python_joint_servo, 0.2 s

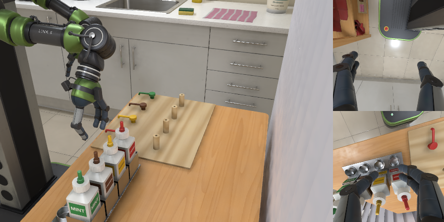R joints -5 1 86 -39 -96 -77, 457 -257 913, 1 0 -100, 16 99 1, 44, tips 0 -31 146, 12 30 146, -12 30 147. L joints 1 -33 96 0 -103 -1, 121 222 820, 0 0 -100, -100 0 0, 126, tips 0 75 145, 12 -74 147, -12 -74 147. Torso joints 825. Base. Camera 873 -877 1394, -27 82 -50, 95 32 1
right.servo_j([-0.086, 0.021, 1.498, -0.675, -1.674, -1.342])
right.gripper.move(0.044)
right.move_thumb(0.000, -0.031, 0.146)
right.move_index(0.012, 0.030, 0.146)
right.move_middle(-0.012, 0.030, 0.147)
left.servo_j([0.010, -0.584, 1.679, -0.007, -1.795, -0.009])
left.gripper.move(0.126)
left.move_thumb(0.000, 0.075, 0.145)
left.move_index(0.012, -0.074, 0.147)
left.move_middle(-0.012, -0.074, 0.147)
torso.move(0.825)
base.move(0.000, 0.000, 0.000)

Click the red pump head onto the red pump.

right.servo_j([-0.220, -0.031, 1.499, -0.678, -1.610, -1.353])
right.move_index(0.012, 0.029, 0.146)
